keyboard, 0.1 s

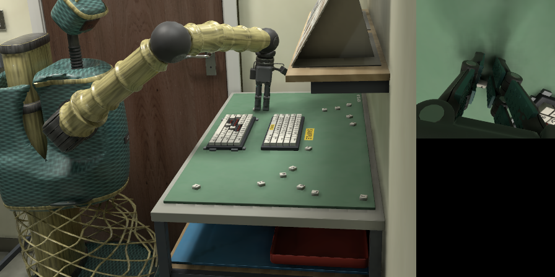R 154 569 1969, -11 99 1, -12 0 -99, 16. Base. Camera 600, -2 33 94, 100 7 0

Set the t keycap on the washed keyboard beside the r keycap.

> a1 z14
